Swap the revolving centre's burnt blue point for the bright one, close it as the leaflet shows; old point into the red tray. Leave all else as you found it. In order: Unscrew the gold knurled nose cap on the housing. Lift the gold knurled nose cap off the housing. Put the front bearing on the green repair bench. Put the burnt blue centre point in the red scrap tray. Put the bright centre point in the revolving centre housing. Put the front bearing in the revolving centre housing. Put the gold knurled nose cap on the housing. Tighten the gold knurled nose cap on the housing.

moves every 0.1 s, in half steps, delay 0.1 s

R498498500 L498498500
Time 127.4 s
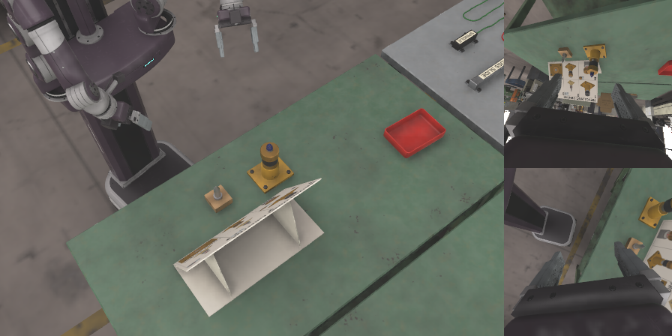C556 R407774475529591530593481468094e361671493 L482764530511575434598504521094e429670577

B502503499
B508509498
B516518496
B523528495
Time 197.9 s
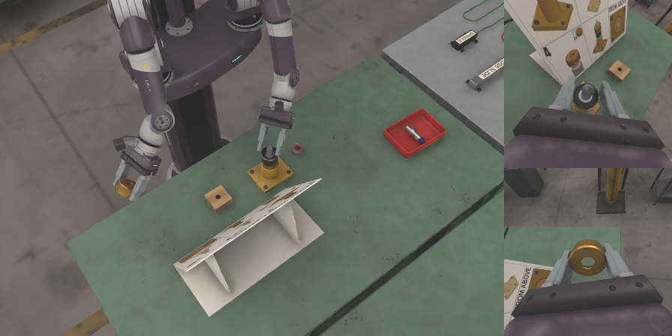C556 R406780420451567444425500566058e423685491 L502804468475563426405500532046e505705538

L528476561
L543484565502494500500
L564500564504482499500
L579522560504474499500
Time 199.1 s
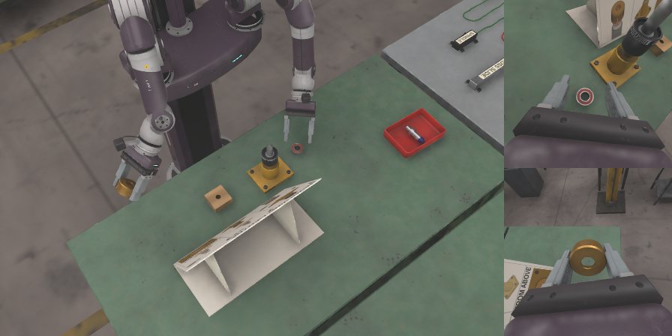C556 R406780420451567444425500566058e423685491 L526824491490566425401500513066e521718545

hold
L500500502
hold
hold
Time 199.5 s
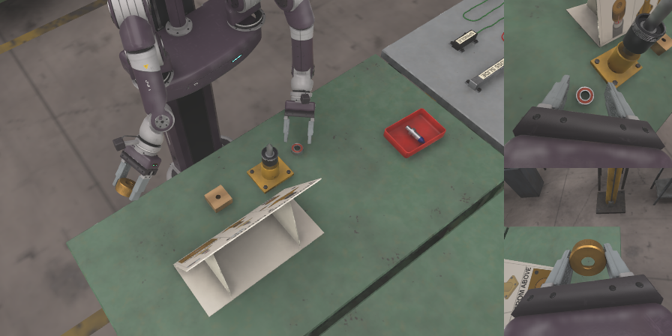C556 R406780420451567444425500566058e423685491 L526825491491566425401500512066e521719545

L499512502500500500488
L499524502
L498532500
L498534500
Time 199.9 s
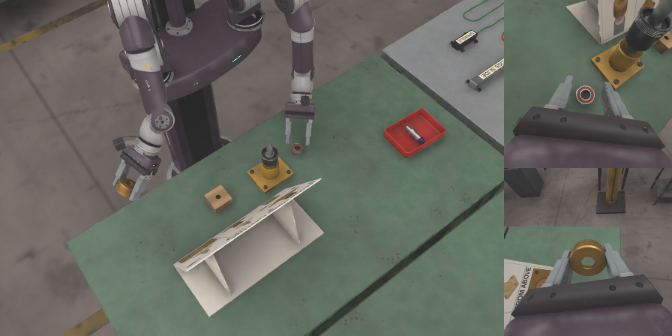C556 R406780420451567444425500566058e423685491 L526827491491566425401500512054e522721545

L499532502
L499526504
L499514504
hold
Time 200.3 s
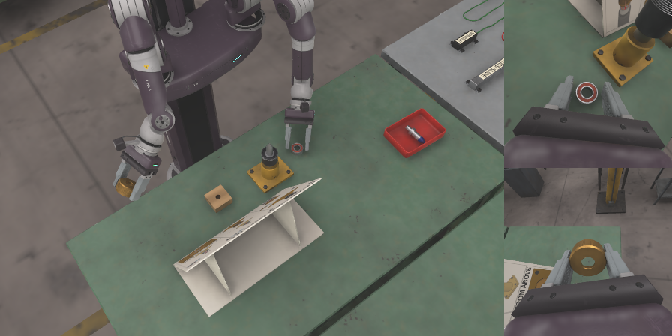C556 R406780420451567444425500566058e423685491 L525834491491566425401500512054e523728543

hold
L499498502500500500460
L499498502500500500460
L500498502500500500460
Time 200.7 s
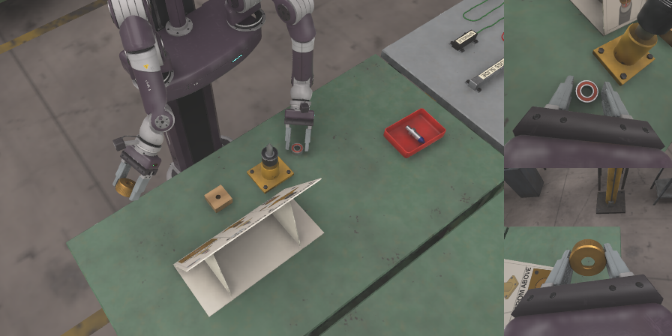C556 R406780420451567444425500566058e423685491 L525835491491566425401500512041e523729543

L500498502
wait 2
L499476502
L499450502
L499420502
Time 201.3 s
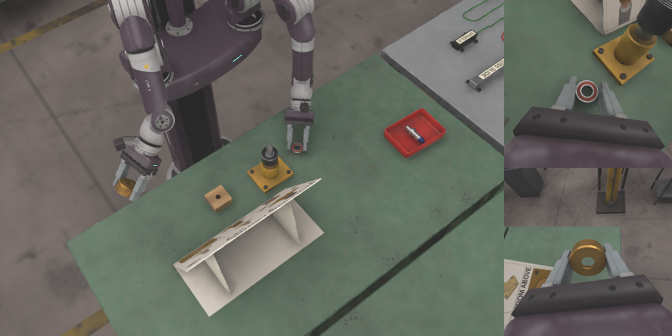C556 R406780420451567444425500566058e423685491 L525833491491566425401500512041e523727543

L499400502
L500388500
L500386500
L498388499
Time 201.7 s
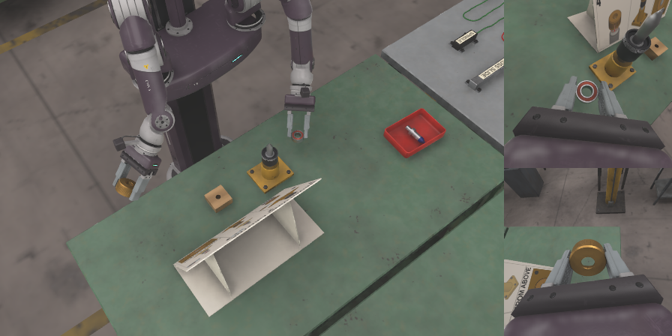C556 R406780420451567444425500566058e423685491 L525815491492566425401500512041e518710549

L492390494
L475400475499506502500
L456416458499512502500
L437444440498518500500
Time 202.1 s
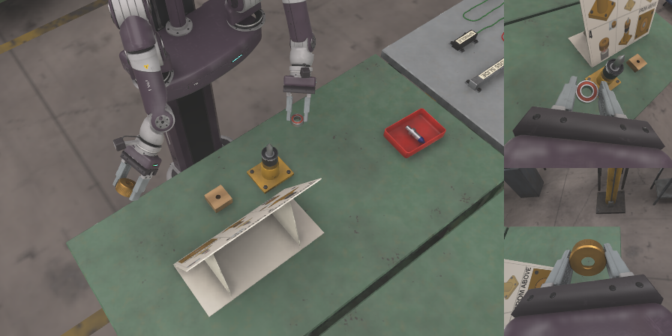C556 R406780420451567444425500566058e424685491 L524793489491566425401500513041e509692556

L426472428498522500500
L423492425498522500500
L429502433498518500500
L451514455498512500500
